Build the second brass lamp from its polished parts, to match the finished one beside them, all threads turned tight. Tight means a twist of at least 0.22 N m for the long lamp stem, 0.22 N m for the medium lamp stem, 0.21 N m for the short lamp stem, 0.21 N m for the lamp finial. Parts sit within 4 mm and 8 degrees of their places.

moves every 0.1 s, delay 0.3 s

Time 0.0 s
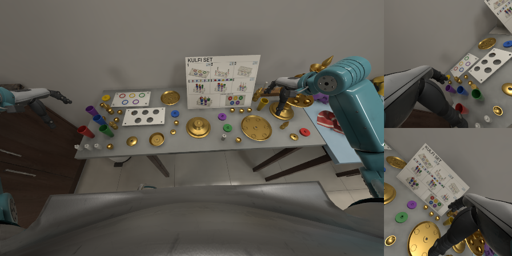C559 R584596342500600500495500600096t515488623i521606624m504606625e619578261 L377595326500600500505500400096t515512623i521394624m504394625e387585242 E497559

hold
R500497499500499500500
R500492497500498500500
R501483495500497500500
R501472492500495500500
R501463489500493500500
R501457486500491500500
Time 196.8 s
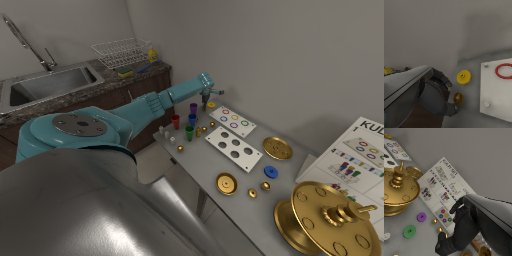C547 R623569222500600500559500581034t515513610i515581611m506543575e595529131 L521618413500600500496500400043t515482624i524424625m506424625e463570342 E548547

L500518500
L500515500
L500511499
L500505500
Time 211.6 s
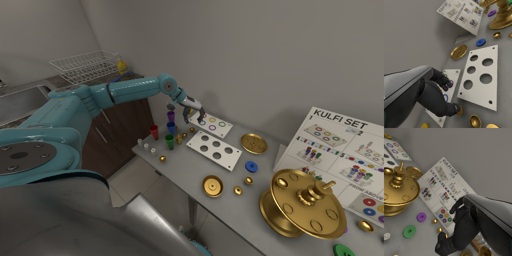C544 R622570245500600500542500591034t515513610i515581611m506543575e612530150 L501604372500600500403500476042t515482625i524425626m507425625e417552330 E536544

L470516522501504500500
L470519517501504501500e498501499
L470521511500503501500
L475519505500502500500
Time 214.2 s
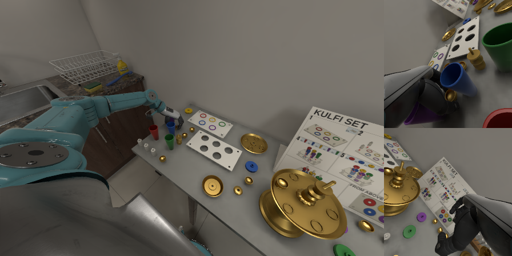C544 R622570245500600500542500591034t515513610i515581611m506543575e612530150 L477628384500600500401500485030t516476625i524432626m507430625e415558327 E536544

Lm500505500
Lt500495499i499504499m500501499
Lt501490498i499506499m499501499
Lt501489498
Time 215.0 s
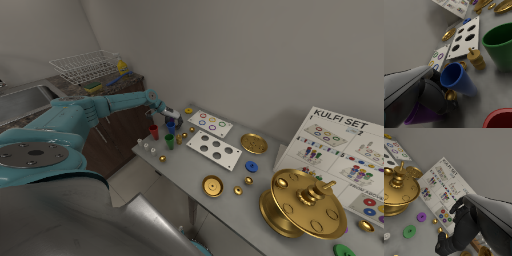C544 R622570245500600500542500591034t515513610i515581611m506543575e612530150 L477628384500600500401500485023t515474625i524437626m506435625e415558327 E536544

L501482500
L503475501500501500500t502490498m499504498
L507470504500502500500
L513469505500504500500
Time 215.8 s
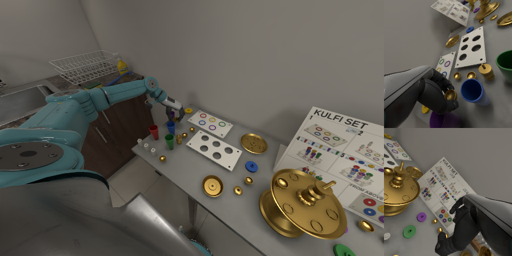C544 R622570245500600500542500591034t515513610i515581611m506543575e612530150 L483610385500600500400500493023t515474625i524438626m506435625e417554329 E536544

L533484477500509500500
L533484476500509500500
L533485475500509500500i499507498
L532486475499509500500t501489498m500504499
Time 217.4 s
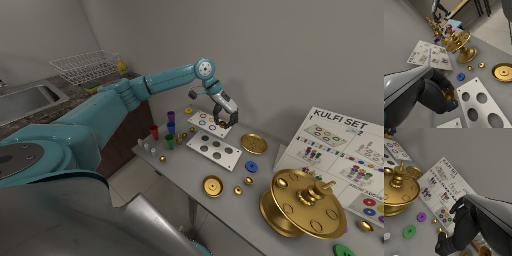C544 R622570245500600500542500591034t515513610i515581611m506543575e612530150 L536586343499600500410499543022t515473624i524439626m506435625e448551339 E536544

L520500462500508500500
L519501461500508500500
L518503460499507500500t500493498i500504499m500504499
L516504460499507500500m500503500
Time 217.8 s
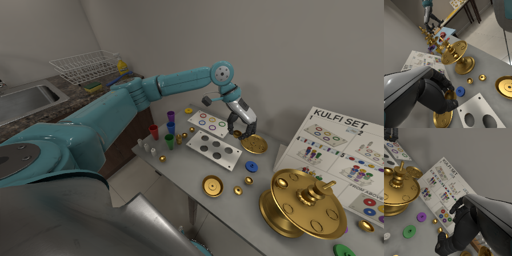C544 R622570245500600500542500591034t515513610i515581611m506543575e612530150 L547585325500600501416499555010t516466623i523443624m506438624e458551339 E536544

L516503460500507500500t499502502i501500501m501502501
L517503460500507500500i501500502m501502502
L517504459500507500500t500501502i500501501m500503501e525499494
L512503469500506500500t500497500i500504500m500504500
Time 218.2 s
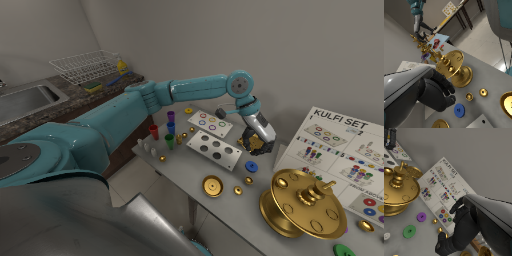C544 R622570245500600500542500591034t515513610i515581611m506543575e612530150 L555587307500600501423499563006t515464623i524445624m506441625e468552338 E536544

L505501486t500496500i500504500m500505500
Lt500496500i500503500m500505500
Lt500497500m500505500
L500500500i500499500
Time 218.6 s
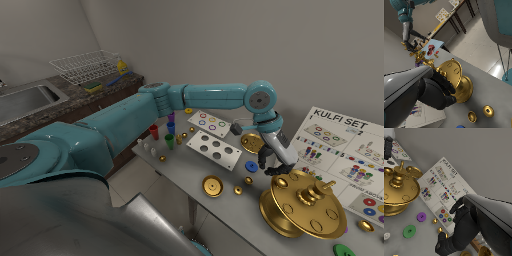C544 R622570245500600500542500591034t515513610i515581611m506543575e612530150 L559588297499600501427499568000t515462624i524448625m507446625e476552336 E536544

Lt500508502i501488503m499506495
Lt500521503i501472504m498513479
Lt500538502i496460501m499511462
Lt500543497i494463497m500502460
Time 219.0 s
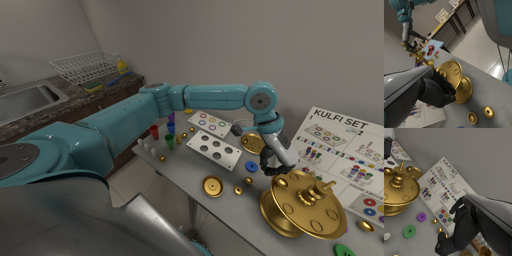C544 R622570245500600500542500591034t515513610i515581611m506543575e612530150 L559588297500600501427499568000t515462625i524446626m506450624e476552336 E536544

Lt500531496i494474496m501495473
Lt500517496i494485496m501495488
Lm501498496
hold
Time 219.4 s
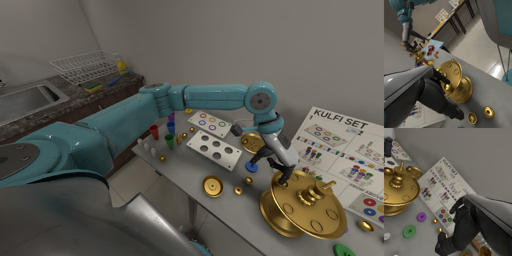C544 R622570245500600500542500591034t515513610i515581611m506543575e612530150 L559588297500600501427499568065t515509624i519398625m505458577e476552335 E536544

Lt500497501i499500500
L501498503501498500500t500490502i499506502
L502495509502495499500t500484501i499511501
L504493520504488497500i500512501
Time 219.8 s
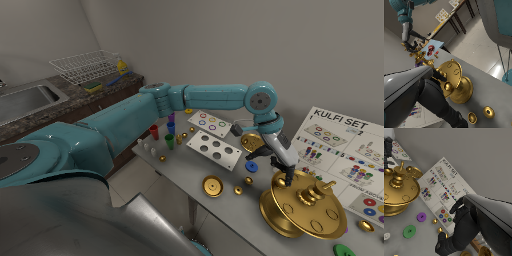C544 R622570245500600500542500591034t515513610i515581611m506543575e612530150 L559588297500600501427499568071t515512623i516394624m506457575e476552335 E536544

L506491533507480494500t500491500i500511500
L508496542510475493500t500490500i500511500
L510505546512471494500t500487500i500512500
L511515546513470495500i500511500
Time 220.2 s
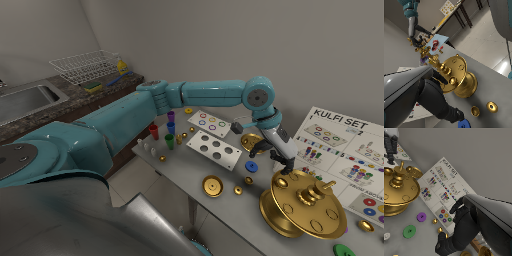C544 R622570245500600500542500591034t515513610i515581611m506543575e612530150 L560585306503600507416499554048t515496625i515408625m506457575e472549337 E536544

L511523546513471496500t500498500i500503500m500500499
L511529544513472498500t501494499i501506499m500500497
L511533542513473500500t500499500i500502500m500499500
L511535541512475501500t500499500i500505500m500499500
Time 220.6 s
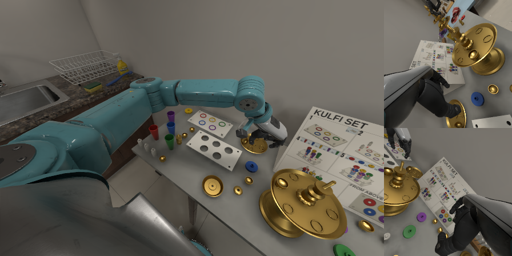C544 R622570245500600500542500591034t515513610i515581611m506543575e612530150 L565590326503596526401499514030t515484625i515421626m506457575e470550337 E536544

L511536540511477501500i499500500m500500501e524513489
L510535538510479502500i500499500
L510534535509481502500
L508528527507486502500
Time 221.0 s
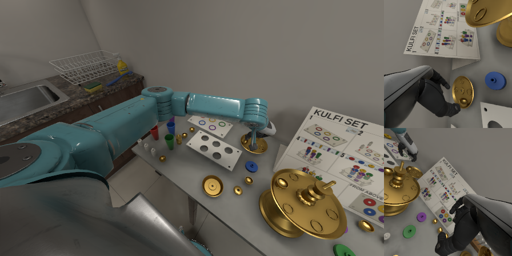C544 R622570245500600500542500591034t515513610i515581611m506543575e612530150 L569606347488590542404499473027t515483624i515425625m506456574e479556334 E536544

L505519517505491502500
L502511509503495501500
hold
hold
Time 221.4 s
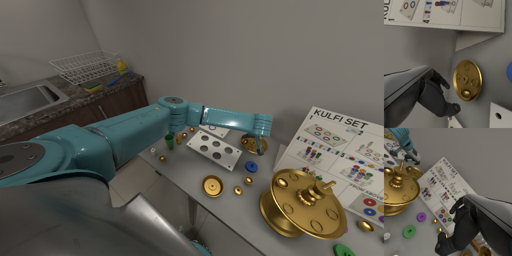C544 R622570245500600500542500591034t515513610i515581611m506543575e612530150 L572615357477586546410500456028t515483625i515423625m506456574e489561328 E536544

hold
hold
L500505499500502500500
L499510498500504500500
L499513499500504500500
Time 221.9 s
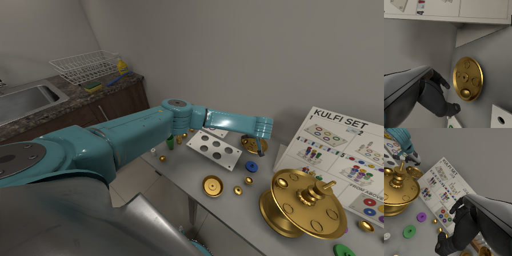C544 R622570245500600500542500591034t515513610i515581611m506543575e612530150 L572616358476585547411500455028t515483625i515423625m506456574e490561327 E536544

L500514499
L500514500500501500500
L500513500
L500512500
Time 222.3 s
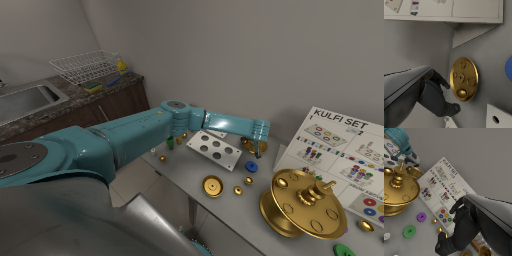C544 R622570245500600500542500591034t515513610i515581611m506543575e612530150 L572621357478585548409500459028t515483625i515423625m506456574e489564326 E536544

L500509500
L500505500
hold
hold
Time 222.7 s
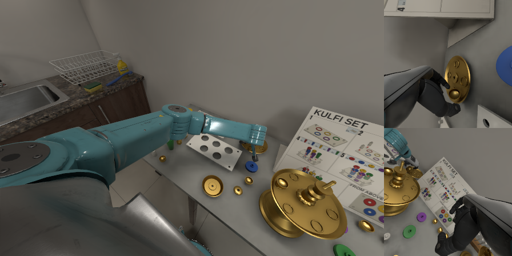C544 R622570245500600500542500591034t515513610i515581611m506543575e612530150 L572626357479585548409500459028t515483625i515423625m506456574e489566325 E536544

hold
Lt500495500i500505500
hold
Lt500495500i500505500
Lt500495500i500505500
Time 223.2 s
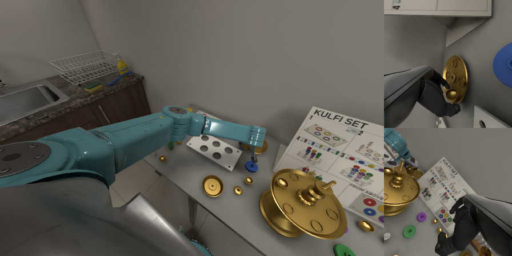C544 R622570245500600500542500591034t515513610i515581611m506543575e612530150 L572627357479585548409500459026t515482625i515424625m506456574e489566325 E536544

Lt500496500i500505500
Lt500496500i500505500
Lt500495500i500505500
Lt500495500i499500500
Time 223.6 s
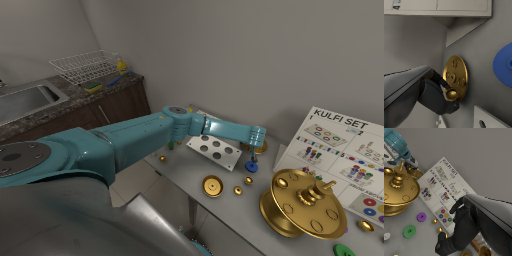C544 R622570245500600500542500591034t515513610i515581611m506543575e612530150 L572627357479585548409500459017t515476625i515431625m506457574e489566325 E536544

Lt500496499i500505499
Lt500492497i501510497m500500497
Lt501488496i503515496
Li502513496m500500497
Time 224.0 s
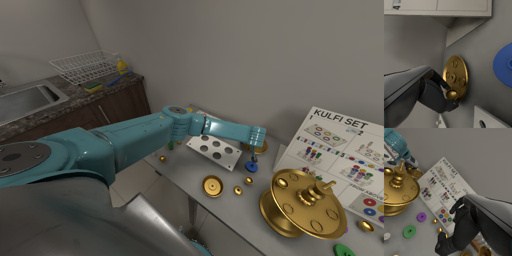C544 R622570245500600500542500591034t515513610i515581611m506543575e612530150 L572627357479585548409500459014t515473625i515432626m506457574e489566325 E536544

Lt501487497i502513497m500500497
Lm500500497
L500498500m500500497
L500494500
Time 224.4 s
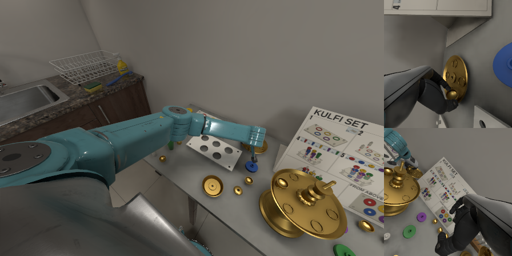C544 R622570245500600500542500591034t515513610i515581611m506543575e612530150 L572627357479585548409500459013t515473624i516434625m506456570e489566325 E536544

L500488500m500500497
L499483499e498489506
L496481498499500499500m500500497
L491483496496500499500
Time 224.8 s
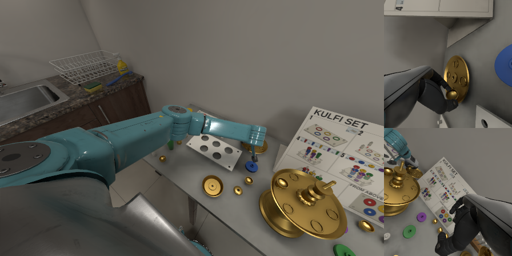C544 R622570245500600500542500591034t515513610i515581611m506543575e612530150 L572624357479585548409500459013t515473624i516434625m507456567e489565326 E536544

L486488494494500498500
L482494492493500497500i501513496m500499499
L480499490492500496500
L479500490492500496500
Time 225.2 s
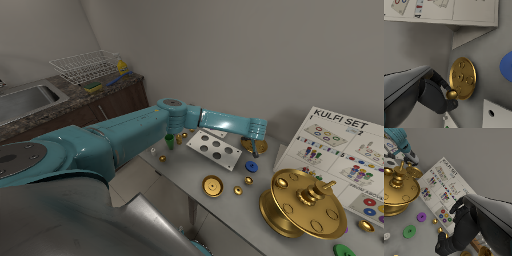C544 R622570245500600500542500591034t515513610i515581611m506543575e612530150 L568617355481588544409500460013t515473624i516434626m507456564e483562330 E536544

L479499491491500497500
L479500490491500497500
L479500490492500497500
L479500490492500497500
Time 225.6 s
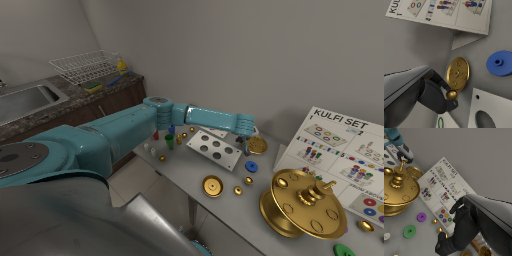C544 R622570245500600500542500591034t515513610i515581611m506543575e612530150 L560617351486593533408500460013t515473624i515434625m507455563e472563334 E536544

L479500491491500496500e474498504
L479499491491500496500
L479499490491500497500
L480500490491500497500
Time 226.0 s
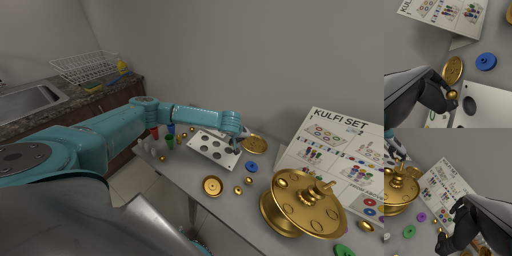C544 R622570245500600500542500591034t515513610i515581611m506543575e612530150 L551617346491597521408500460013t515473624i515434625m507455563e460563336 E536544

L480501490492500496500
L479500491492500496500
L479500491491500497500
L479500491491500497500
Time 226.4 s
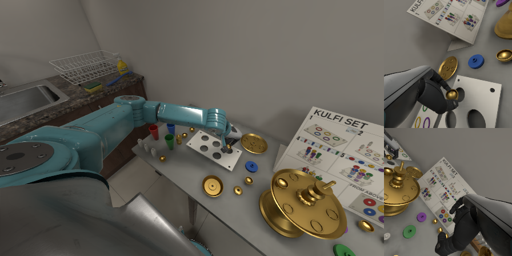C544 R622570245500600500542500591034t515513610i515581611m506543575e612530150 L542617341497600509408501460013t515473624i515434625m507455563e449563336 E536544

L479500490492500497500
L479500490492500497500
L479500490491500496500
L479501490491500496500
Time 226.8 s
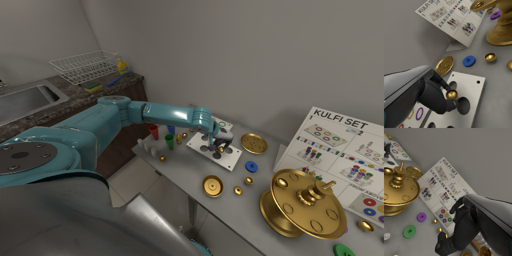C544 R622570245500600500542500591034t515513610i515581611m506543575e612530150 L532617336503600495408500460013t515473624i515434625m507455563e437562335 E536544

L479501491492500496500
L480501491492500497500
L480500490491500497500
L479500490491500497500
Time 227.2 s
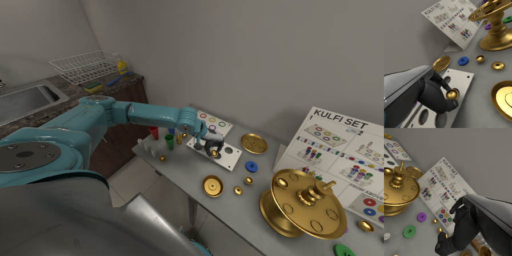C544 R622570245500600500542500591034t515513610i515581611m506543575e612530150 L524617332508598484409501460013t515473624i515434625m507455563e426560332 E536544

L479501490492500496500
L479501490492500496500
L479501490491500497500
L479501490491500497500
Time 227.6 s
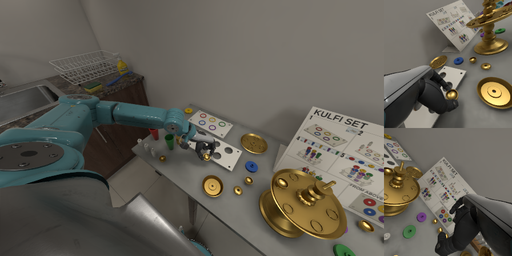C544 R622570245500600500542500591034t515513610i515581611m506543575e612530150 L516617327513595472409501459013t515473624i515434625m507455563e416557328 E536544

L479501490491500496500
L479502490492500496500
L482505492493500497500
L487510494494500498500
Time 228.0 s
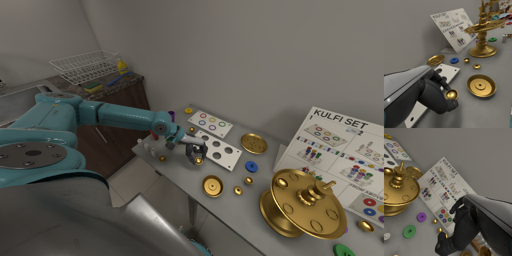C544 R622570245500600500542500591034t515513610i515581611m506543575e612530150 L505618322519589459409500459013t515473624i515434625m507455563e407553323 E536544

L492514496496500499500
L496517498
L499516499
L500513500
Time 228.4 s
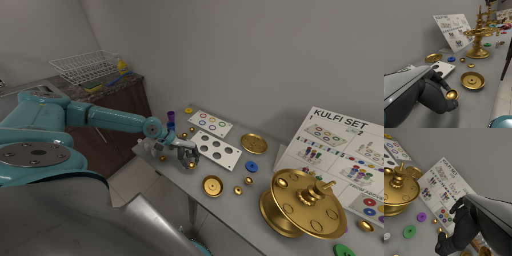C544 R622570245500600500542500591034t515513610i515581611m506543575e612530150 L500622319521585453409500459013t515473624i515434625m507455563e404551320 E536544

L500510500
L499507500
L500504500
hold
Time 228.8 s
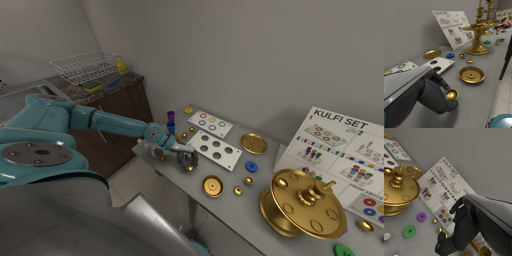C544 R622570245500600500542500591034t515513610i515581611m506543575e612530150 L500627319521585453409500459013t515473624i515434625m507455563e405554321 E536544

hold
L500501500t500490498i502509498
Lt500497499i501503499
Lt500501500i500499500
Lt500501500i499499500
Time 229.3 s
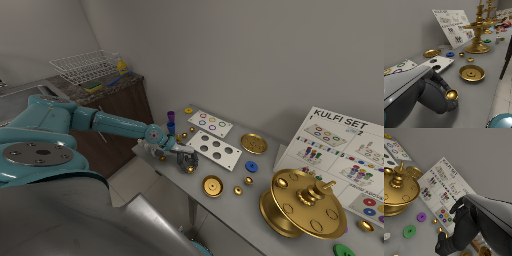C544 R622570245500600500542500591034t515513610i515581611m506543575e612530150 L500628319521585453409500459013t516473624i515434625m507455563e405554321 E536544

Lt500502500i500498500
Lt500502500i500498500
Lt500506500i500495500m500500502
Lt500507500i500492500m500501506
Lm500502507
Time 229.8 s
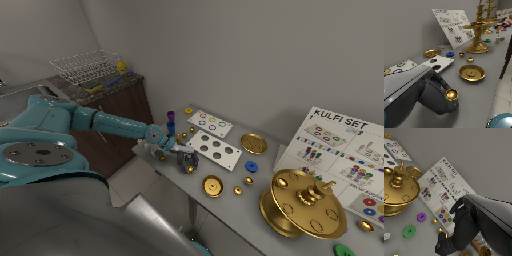C544 R622570245500600500542500591034t515513610i515581611m506543575e612530150 L500628319521585453409500459017t516476624i515431625m507455563e405554321 E536544

Lm500501507
Lm500500505
hold
L500499500m500499502
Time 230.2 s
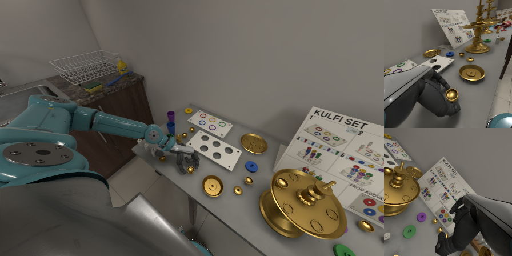C544 R622570245500600500542500591034t515513610i515581611m506543575e612530150 L500628319521585453409500459027t515482624i515424625m507457571e405555321 E536544

L500495500
L500490500
L500484500
L500480500
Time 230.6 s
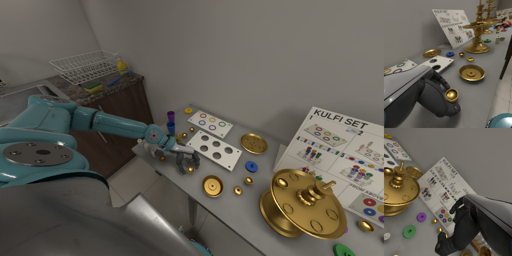C544 R622570245500600500542500591034t515513610i515581611m506543575e612530150 L500627319521585453409500459028t516483624i515423625m507456574e405554321 E536544

L500481500
L500486500
L500493500
hold
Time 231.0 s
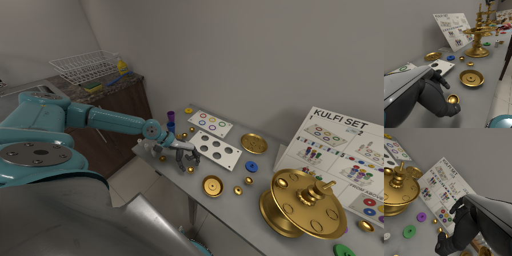C544 R622570245500600500542500591034t515513610i515581611m506543575e612530150 L500620319521586453409500459028t516483624i515423625m507456574e403551320 E536544

hold
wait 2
Lt500501500i500498500m500500501
Lt499507501i502491501m499500511
Lt499517501i504484502m498486535
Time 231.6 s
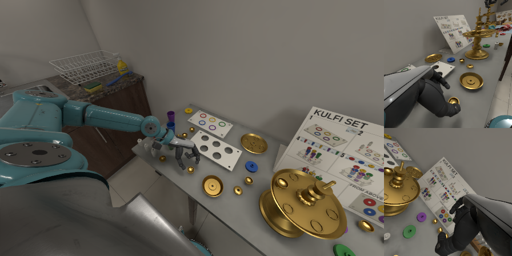C544 R622570245500600500542500591034t515513610i515581611m506543575e612530150 L500618319521585453409500459028t516483624i515423625m507456574e402550320 E536544

Lt500525499i505477499m499463546
Lt500522498i506481498m501443536
Li505488497m502452515
Li503495499m501473502
Lm500490499
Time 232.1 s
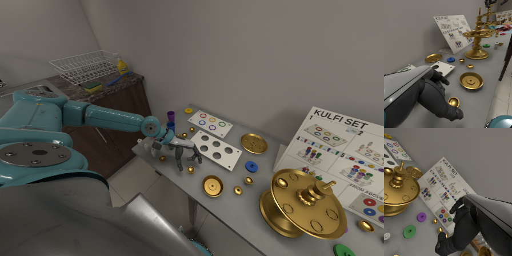C544 R622570245500600500542500591034t515513610i515581611m506543575e612530150 L500618319521585453409500459081t515507624i520399625m505422623e403550320 E536544

Lm500496500
Lt500497501i500503501m500501500
L500500500501502500500t500490501i500509501m500507500
L501500500502505500500t500485501i500511501m500512500
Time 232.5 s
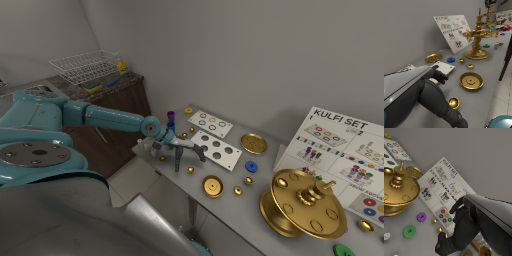C544 R622570245500600500542500591034t515513610i515581611m506543575e612530150 L500618319521585453409500459096t515512623i523394624m506395625e403550320 E536544

L502499499505511501500t500487500i501512500m500512500
L502500499508517503500t500489500i501511500m500512500e509502508
L502500498511522503500t500488500i500511500m500512500
L503500498513525502500t500487500i500512500m500512500
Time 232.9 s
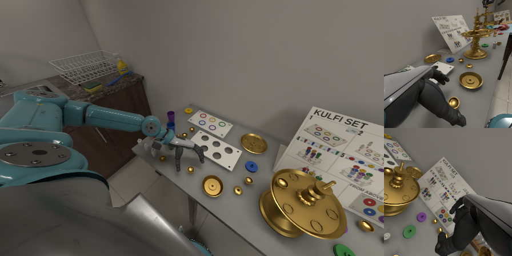C544 R622570245500600500542500591034t515513610i515581611m506543575e612530150 L500618319518587454407501464080t515500625i523405626m506404625e404551321 E536544

L502500497514527501500t500495500i500511500m500511500
L502500497515527500500t500497500i500505500m500505500
L501500497515527498500t500498500i500503500m500504500
L501500497514528496500t500497500
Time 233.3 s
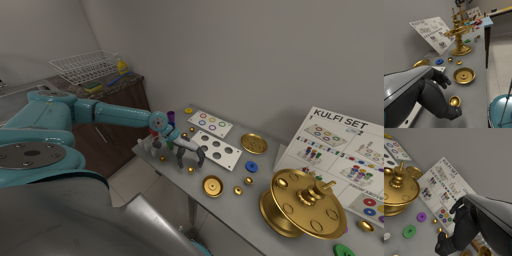C544 R622570245500600500542500591034t515513610i515581611m506543575e612530150 L501618318502594466400501497051t515485624i524419626m506419625e409553325 E536544

L501501497512526496500t501498500i500503500m500503500
L500501497511523495500t500499500i500501500m500501500
L499501498509518496500
L500500498505512497500i500499500
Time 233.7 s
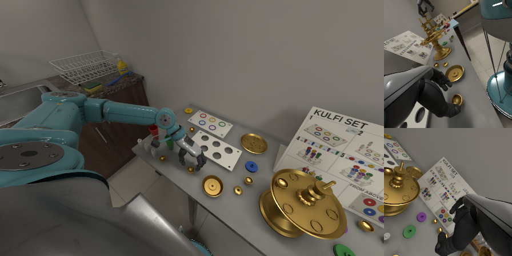C544 R622570245500600500542500591034t515513610i515581611m506543575e612530150 L501619318496599488407501538044t515483625i524424626m506424625e413555327 E536544

L500500499502506498500
L500500500501502499500
hold
hold
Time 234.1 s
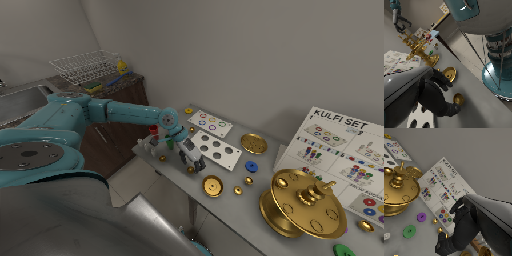C544 R622570245500600500542500591034t515513610i515581611m506543575e612530150 L501619317500600500419500558043t515483625i524425626m506425625e414555327 E536544

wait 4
L499500500
hold
hold
L500501500
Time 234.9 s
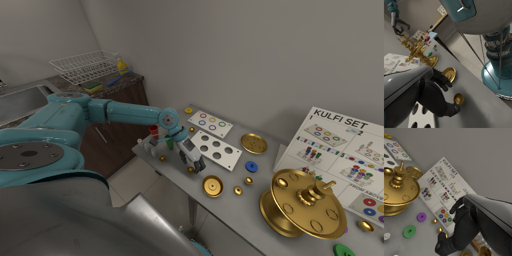C544 R622570245500600500542500591034t515513610i515581611m506543575e612530150 L501619318500600500419500559043t515483625i524424626m506425625e414555327 E536544

L500505500
L500510500500500501500
L499515500e504502502
L499518500
